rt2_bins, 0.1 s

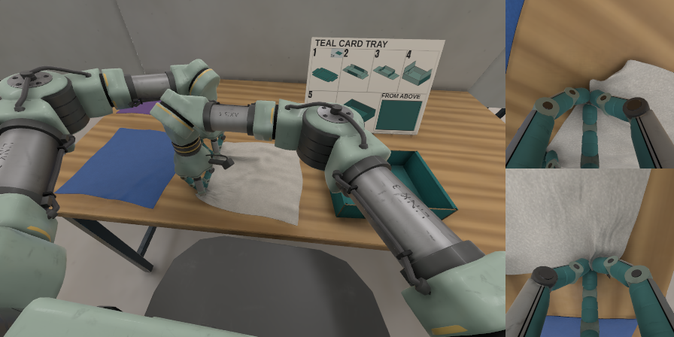R 410 206 816, 0 0 -100, -84 54 -1, 3, tips 0 -8 147, 10 6 147, -7 4 147. L 547 206 816, 0 0 -100, 88 -47 0, 4, tips 0 9 147, 9 -3 148, -11 -6 147. Base. Head 9 49. Camera 102 14 1276, 65 10 -75, 15 -99 0

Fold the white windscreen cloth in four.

0 128 128 128 128 128 128 254 128 129 128 128 128 128 130 127 128 128 128 128 128 128 128 255 128 127 128 127 128 128 128 128 128 128 128 128 128 128
